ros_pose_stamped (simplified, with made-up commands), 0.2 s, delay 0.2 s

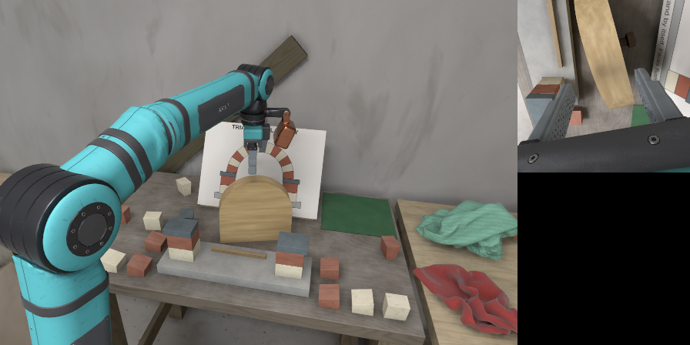R 601 -313 261, 0 1 -100, 100 -4 0, 64. Base. Camera -253 -265 696, 88 -7 -48, -7 -100 2
pose: {position: {x: 0.6006, y: -0.3131, z: 0.2611}, orientation: {x: -0.721, y: -0.692, z: -0.001, w: 0.003}}
gripper: {position: 0.0645}
base: {forward: 0.0000, left: 0.0000, turn_left: 0.000}

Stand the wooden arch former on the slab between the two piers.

pose: {position: {x: 0.6064, y: -0.3253, z: 0.2387}, orientation: {x: -0.695, y: -0.719, z: -0.001, w: -0.002}}
